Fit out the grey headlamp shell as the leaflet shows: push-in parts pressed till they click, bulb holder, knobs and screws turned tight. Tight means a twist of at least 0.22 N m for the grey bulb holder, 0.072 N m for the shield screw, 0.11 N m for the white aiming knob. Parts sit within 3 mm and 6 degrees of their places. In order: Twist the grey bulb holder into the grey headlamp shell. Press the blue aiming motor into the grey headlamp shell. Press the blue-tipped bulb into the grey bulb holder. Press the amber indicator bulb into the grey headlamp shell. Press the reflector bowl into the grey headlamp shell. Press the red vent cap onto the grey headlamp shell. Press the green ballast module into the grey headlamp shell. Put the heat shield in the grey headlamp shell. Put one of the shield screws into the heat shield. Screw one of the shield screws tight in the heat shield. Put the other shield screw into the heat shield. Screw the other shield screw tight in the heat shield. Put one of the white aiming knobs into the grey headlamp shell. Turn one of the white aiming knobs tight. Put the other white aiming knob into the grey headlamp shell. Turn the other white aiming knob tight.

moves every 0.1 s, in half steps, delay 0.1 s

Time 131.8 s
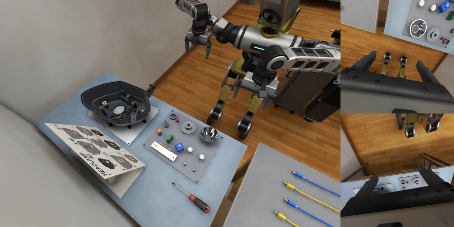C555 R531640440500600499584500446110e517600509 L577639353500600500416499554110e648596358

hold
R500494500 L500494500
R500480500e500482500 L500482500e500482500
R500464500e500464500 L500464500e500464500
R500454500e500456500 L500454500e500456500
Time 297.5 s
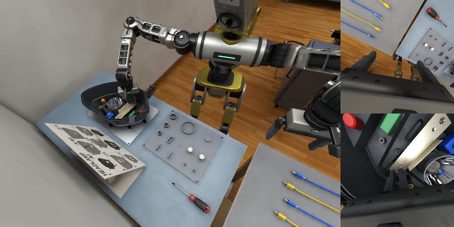C555 R434691403500600500406500467008e446610469 L587624300500600500405500533110e647586338

R504502500500610500500
R506502498501620502500
R506502498501620502500e499506503
R505502496500618500500
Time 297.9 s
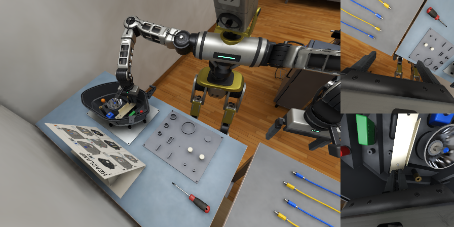C555 R435691403499600500411499546007e446610469 L587624300500600500405500533110e647586338

R505502496500616500500
R502502495500618500500
R502500495500618500500
R500500496500602500510
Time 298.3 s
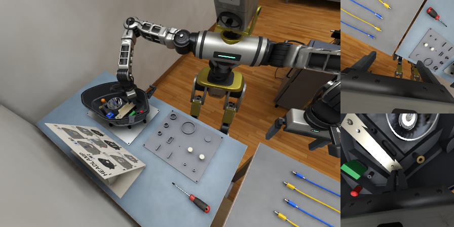C555 R435691402500600500480500598007e446611469 L587624300500600500405500533110e647586338

R502500499500518500505
R501502502500430500500e501504504
R498502505500390500500
R498500505500382500500
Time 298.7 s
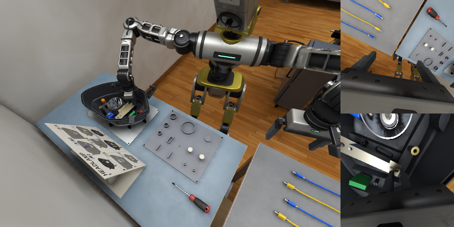C555 R435692402500600500474500597017e446611469 L587624300500600500405500533110e647586338

R497498503499382498500
R495500504499382498500
R494500502500382500500
R494500502500382500500e500504500
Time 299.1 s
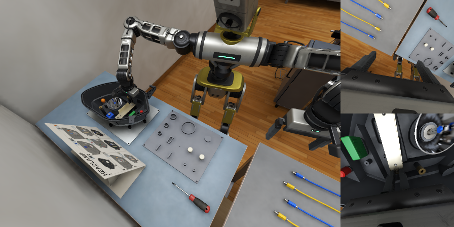C555 R435692403500600500408500540012e446610469 L587624300500600500405500533110e647586338

R494500500500382500500
R495500498500398500488
R500502500500482500500
R503502501500570500500
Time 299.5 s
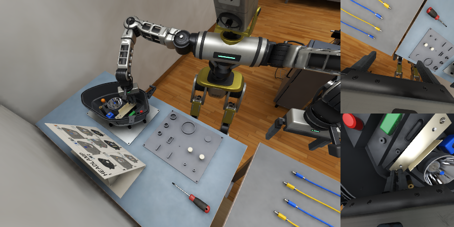C555 R434691403499600500406500467007e446610469 L587624300500600500405500533110e647586338

R504502500500610500500
R506502500500618500500e500506500
R506502498500620500500
R505502496500618500500
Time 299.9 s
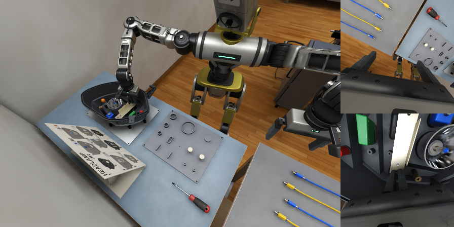C555 R435691403500600500411500545007e446610469 L587624300500600500405500533110e647586338

R505502496500618500500
R504502494500618500500
R502502495500618500500
R502502495500602500510e498510501
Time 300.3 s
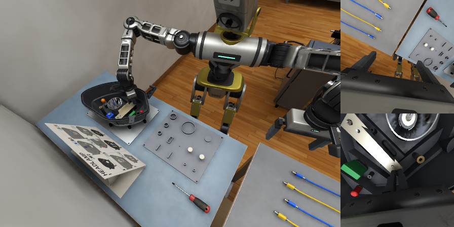C555 R435691402500600500480500598007e446610468 L587624300500600500405500533110e647586338

R502502499500518500505
R499502503500430500500
R498500505502390499500
R498498505500382500500
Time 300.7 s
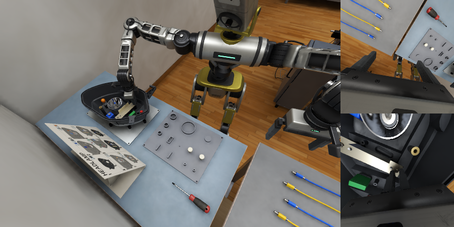C555 R435692402500600500474500597012e446611469 L587624300500600500405500533110e647586338

R498500505499382498500
R495500504499382498500
R494500502500382500500
R494500500500382500500e500504500
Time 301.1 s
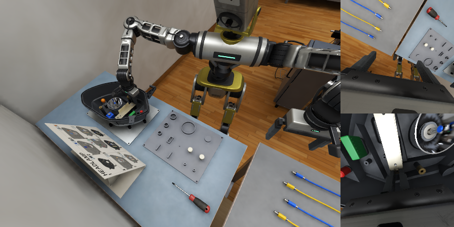C555 R435692403500600500408500540012e446610469 L587624300500600500405500533110e647586338

R496500500499382498500
R495500498499398498488
R498500501500482500500
R503500501501570502500
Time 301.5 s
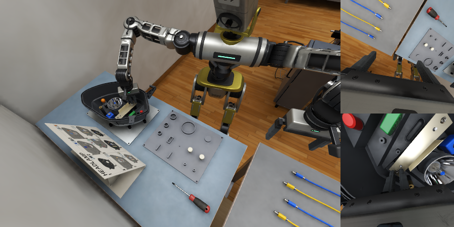C555 R434692403500600500406500467008e446610469 L587624300500600500405500533110e647586338

R504500500501610502500
R506500498500618500500e501504502
R506500498498618501500
R505500496501618502500
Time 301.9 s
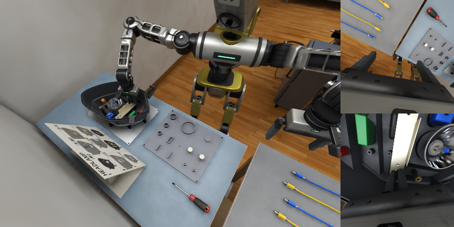C555 R435692403500600500411500546008e446610469 L587624300500600500405500533110e647587338

R505500496501618502500
R504500494500618500500
R502500495500618500500e497508499
R502500495500610500500
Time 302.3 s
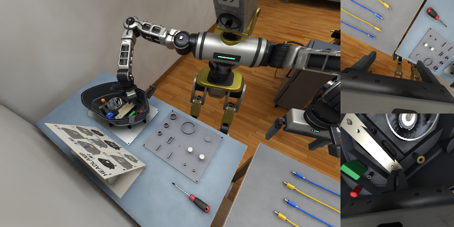C555 R435692402500600500480500598008e446611468 L587624300500600500405500533110e647586338

R500500496500568500500
hold
hold
R502500499500500500500
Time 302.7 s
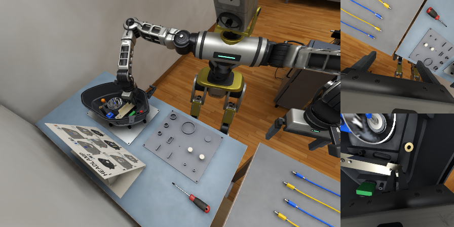C555 R435692402500600500521500598008e445611468 L587624300500600500405500533110e647586338

hold
hold
R501500502499450498510
R501500504499400498505
R500500504500384500500
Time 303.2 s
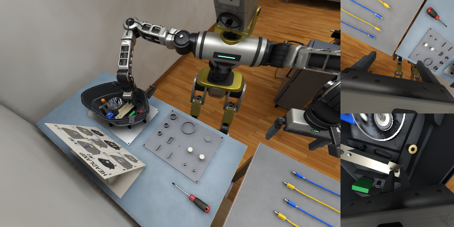C555 R435692402500600500485500599016e446611468 L587624300500600500405500533110e647586338

R498500505500382500500
R496500506499382498500e503504507
R495500504499382498500
R494500502498382501500
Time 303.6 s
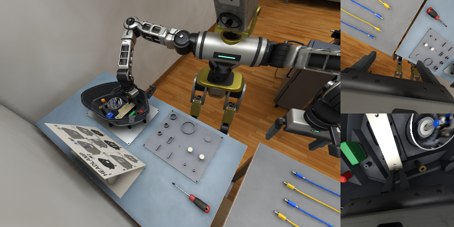C555 R435692403500600500413500550013e446611469 L587624300500600500405500533110e647586338

R494502502500382500500
R494500500500382500500
R496500500499400498487
R500500500500482500500
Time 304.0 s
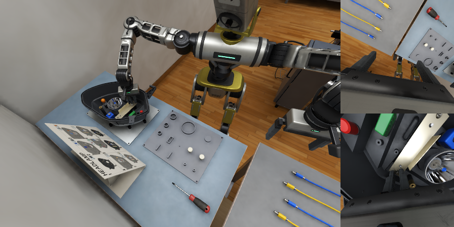C555 R434692403500600500405500468013e446610469 L587624300500600500405500533110e647586338

R503500501501570502500
R504500500500610500500e501506502
R506500498500618500500
R506500498500618500500
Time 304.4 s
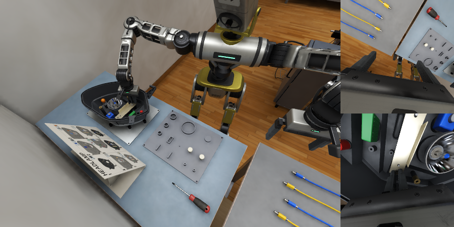C555 R434692403500600500406500535008e446611469 L587624300500600500405500533110e647586338

R505500496500618500500
R505500496501618502500
R504500494501618502500
R502500495500618500500
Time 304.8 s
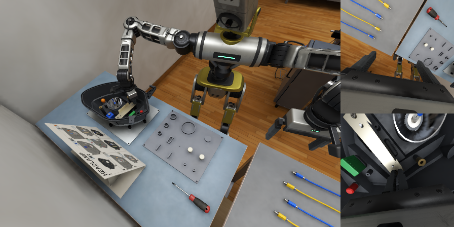C555 R435692402499600500469500595008e446610468 L587624300500600500405500533110e647586338

R502500495500600500510e498508501
R502500499500518500505
R499500503499430498500
R498500505499390498500
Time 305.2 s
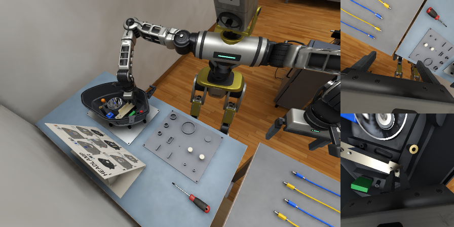C555 R435692402500600500485500599013e446611468 L587624300500600500405500533110e647586338

R498500505500382500500
R498500505500382500500
R495500504500382500500
R494500502499382498500e501504504
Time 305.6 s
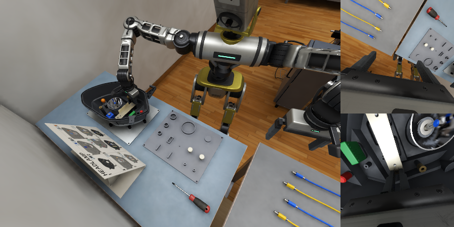C555 R435692403500600500413500550013e446610469 L587624300500600500405500533110e647586338

R494500500499382498500
R494500500500382500500
R496500500500400500487
R500500500500482500500
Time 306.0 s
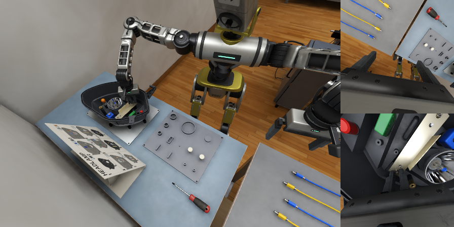C555 R434692403500600500405500468008e446610469 L587624300500600500405500533110e647586338

R504500499500570500500
R506500500500610500500
R506500498500618500500e501504502
R506500498501618502500
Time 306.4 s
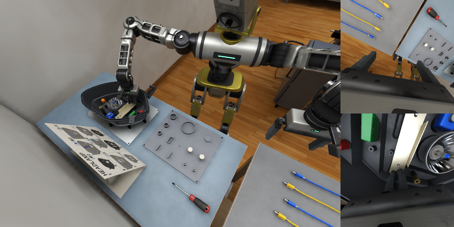C555 R434692403500600500407500536008e446610469 L587624300500600500405500533110e647586338

R505500496501618502500
R505500496500618500500
R502500495500618500500
R502500495501616502500e497508499
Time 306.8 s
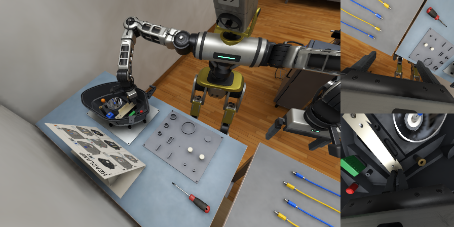C555 R435692402500600500469500595008e446610468 L587624300500600500405500533110e647586338

R500500496501600502510
R501498497500518500505
R501498502500430500500
R498500505500390500500
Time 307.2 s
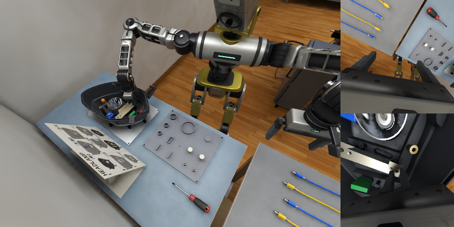C555 R435692402500600500484500599013e445611468 L587624300500600500405500533110e647586338

R496502506499384498500
R496500506499382498500
R497498503500382500500e502502506
R497500503500382500500
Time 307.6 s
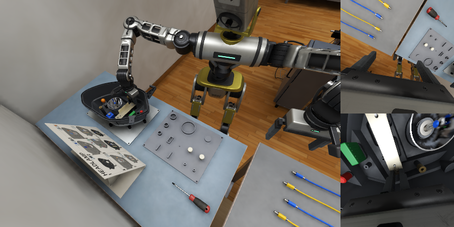C555 R435692403500600500413500550013e446610469 L587624300500600500405500533110e647586338

R494500500499382498500
R494500500499382498500
R496500500500398500487
R500500500500482500500
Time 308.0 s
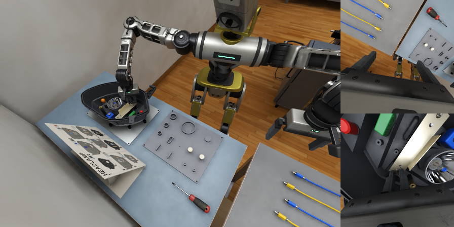C555 R434692403500600500405500468008e446610469 L587624300500600500405500533110e647586338

R503500501500570500500e501506502
R504500500501610502500
R506500500501618502500
R506500498500618500500
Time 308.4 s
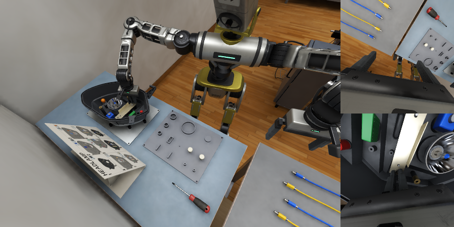C555 R434692403500600500406500535008e446610469 L587624300500600500405500533110e647586338

R505500496500618500500
R505500496500618500500
R504500494500618500500e498508501
R502500495500618500500
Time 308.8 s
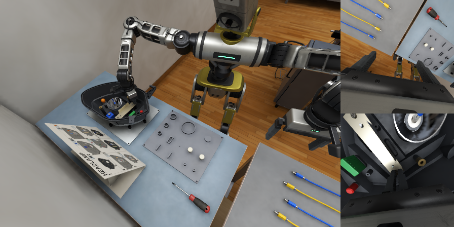C555 R435692402500600500469500595008e446611469 L587624300500600500405500533110e647586338

R502500495500602500510
R502500499500518500505
R501500502500430500500
R498500505500390500500
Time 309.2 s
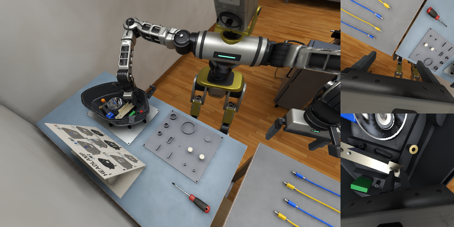C555 R435692402500600500485500599013e446611468 L587624300500600500405500533110e647586338

R496500506500382500500
R495500504500382500500
R495500504500382500500e502506506
R495500504499382498500
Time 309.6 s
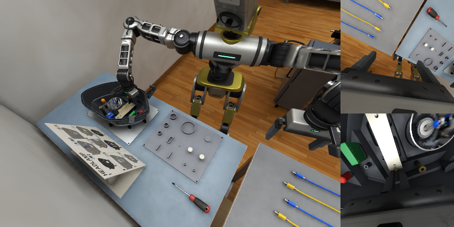C555 R435692403500600500413499550013e446611469 L587624300500600500405500533110e647586338

R494500500499382498500
R496500500500382500500
R497500499500398500487
R500500500500482500500
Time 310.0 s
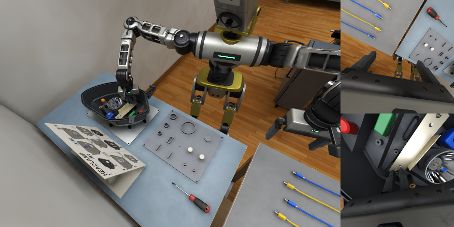C555 R434692403500600500405500468008e446610469 L587624300500600500405500533110e647586338

R503500501500570500500
R504500500500610500500
R506500500500618500500e501504502
R506500498501618502500
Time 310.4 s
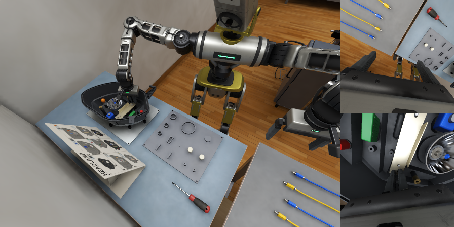C555 R434692403500600500406500535008e446610469 L587624300500600500405500533110e647586338

R505500496501618502500
R505500496500618500500
R502500495500618500500
R502500495500618500500
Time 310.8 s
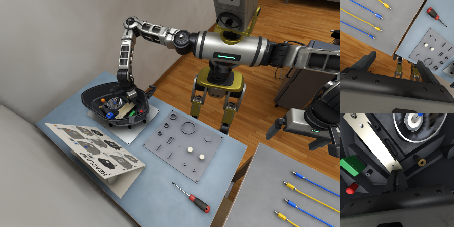C555 R435692402500600500469500595008e446610468 L587624300500600500405500533110e647586338

R502500495500610500500e499506496
R501500497500568500500
R501500497500524500500
hold
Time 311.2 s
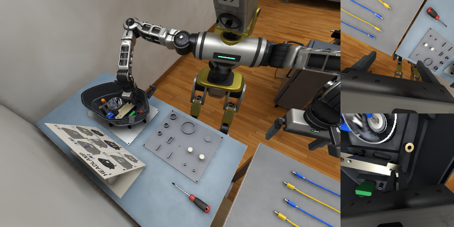C555 R435692402500600500522500598008e445611468 L587624300500600500405500533110e647586338

hold
R501500502500448500510
R501500504500400500505
R500500504499384498500
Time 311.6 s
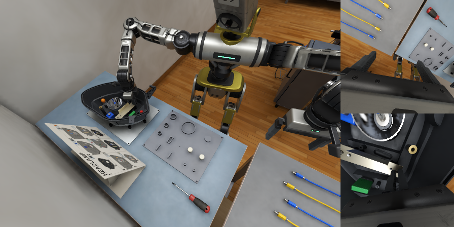C555 R435692402500600500485500599018e446611468 L587624300500600500405500533110e647586338

R496498506499382498500e503502507
R496498506500382500500
R495500504500382500500
R494502502500382500500
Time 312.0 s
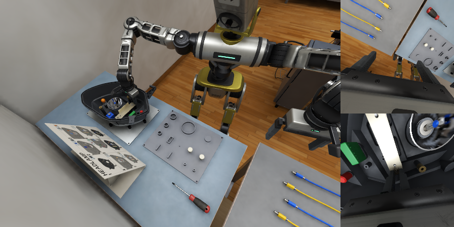C555 R435692403500600500413500550013e446611469 L587624300500600500405500533110e647586338

R494500500499382498500
R494500500499382498500
R496500500500398500487
R500500500500482500500e500504500
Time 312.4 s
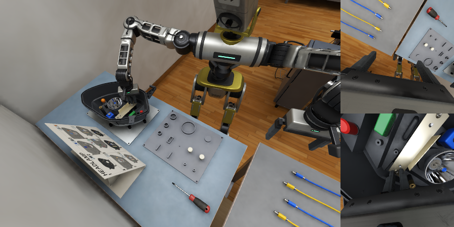C555 R433692403500600500405500468011e446610469 L587624300500600500405500533110e647586338

R504500500500570500500
R504500500500610500500
R506500498501618502500
R506500498501618502500e500506504
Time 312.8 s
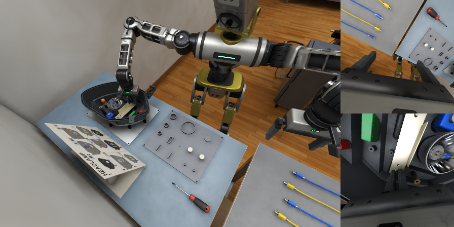C555 R434692403500600500406500535008e446610469 L587624300500600500405500533110e647586338

R505500496500618500500
R505500496500618500500
R502500495500618500500
R502500495500618500500
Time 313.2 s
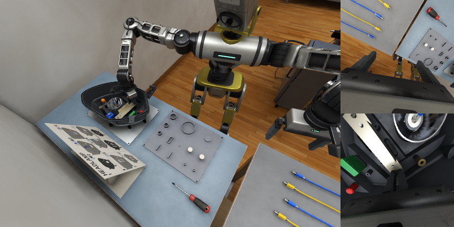C555 R435692402500600500469500595008e446611469 L587624300500600500405500533110e647586338

R500500496501602502510
R502498499500518500505
R501498502500430500500
R498500505500390500500e503506507
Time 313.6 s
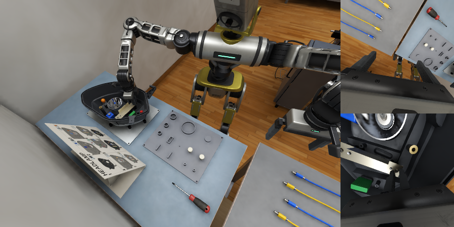C555 R435692402500600500485500599013e445610468 L587624300500600500405500533110e647586338

R498502505500382500500
R497500503499382498500
R495500504499382498500
R495500504500382500500
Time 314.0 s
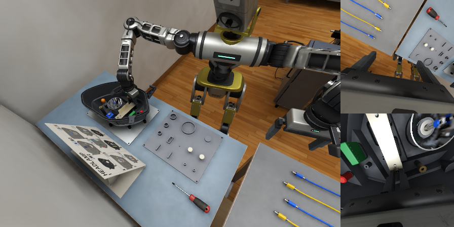C555 R435692403500600500413500550013e446611469 L587624300500600500405500533110e647586338

R494500502500382500500
R494500500500382500500
R495500498499398498487
R500500500500482500500
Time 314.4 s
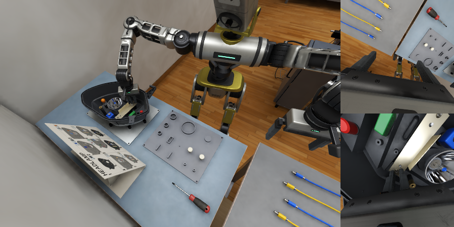C555 R434692403500600500405500468008e446610469 L587624300500600500405500533110e647586338

R503500501500570500500e501506504
R504500500500610500500
R506500500501618502500
R506500498501618502500
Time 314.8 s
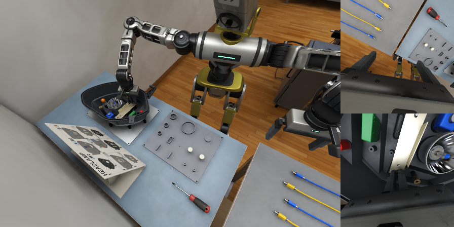C555 R434692403500600500406500535008e446610469 L587624300500600500405500533110e647586338

R506500498500618500500
R505500496500618500500
R505500496500618500500e499508496
R502500495500618500500
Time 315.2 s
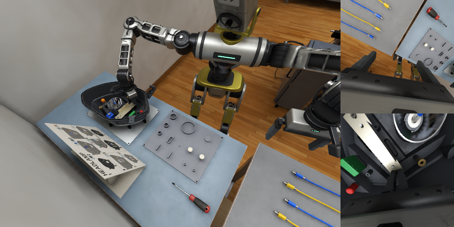C555 R435692402500600500469500595008e446611469 L587624300500600500405500533110e647586338

R502500495500602500510
R502500499500518500505
R499500503500430500500
R498500505500390500500
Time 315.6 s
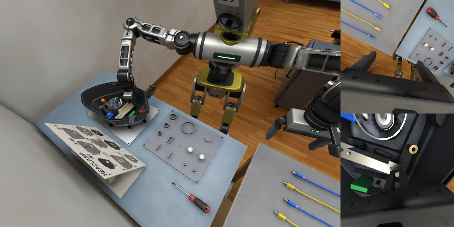C555 R435692402500600500485500599013e446611468 L587624300500600500405500533110e647586338

R498500505499382498500
R497500503499382498500e501502502
R495502504500382500500
R494500502500382500500
